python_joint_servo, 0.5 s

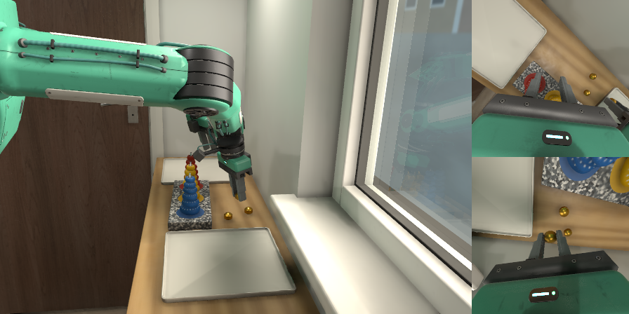R joints 86 11 -112 77 -100 61 -116, 662 8 93, 19 3 -98, -14 99 1, 25. L joints 78 45 -90 101 61 -78 -101, 646 238 165, 30 9 -95, 32 -95 1, 38. Torso joints 700. Base. Camera 304 -922 516, 33 89 -30, 94 -34 2
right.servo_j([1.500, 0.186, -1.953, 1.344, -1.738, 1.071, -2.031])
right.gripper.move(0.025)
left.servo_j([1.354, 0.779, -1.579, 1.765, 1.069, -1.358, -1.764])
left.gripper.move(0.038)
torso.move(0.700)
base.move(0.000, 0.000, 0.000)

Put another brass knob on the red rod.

right.servo_j([1.566, 0.225, -1.927, 1.526, -1.710, 1.075, -2.307])
right.gripper.move(0.017)
left.servo_j([1.271, 0.515, -1.458, 1.362, 1.270, -1.488, -1.194])
